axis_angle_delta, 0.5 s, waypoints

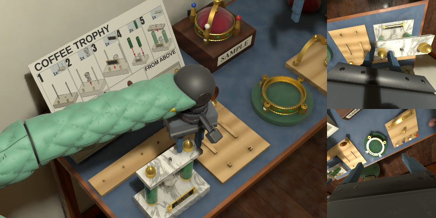R 743 -494 1096, 0 0 -100, 0 -100 0, 110. L 603 -65 954, 1 1 -100, 13 99 1, 36. Camera 17 292 1935, 56 -28 -78, -44 -90 0

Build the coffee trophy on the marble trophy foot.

right position: 0.0 0.0 0.0
left position: 0.0 0.1 0.0; rotation: 0.00 0.00 1.00 65.1
